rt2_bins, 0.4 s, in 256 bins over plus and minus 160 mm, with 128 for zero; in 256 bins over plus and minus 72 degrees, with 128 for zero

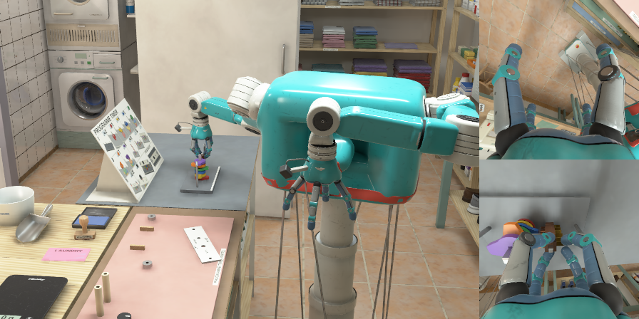R -415 -599 95, -11 -2 -99, -86 50 9, 18, tips 0 -18 123, 13 0 121, 0 14 121, -20 0 122. L 417 24 330, 0 0 -100, 0 -100 0, 126, tips 0 73 123, 73 0 123, 0 -73 123, -73 0 123. Base. Camera 1604 251 902, -88 -31 -35, -33 94 0

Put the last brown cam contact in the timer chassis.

0 127 128 128 128 128 128 212 128 124 129 129 128 128 128 130 128 121 127 130 128 128 128 128 128 128 0 128 128 128 128 128 128 128 128 128 128 128 128 128 128 128
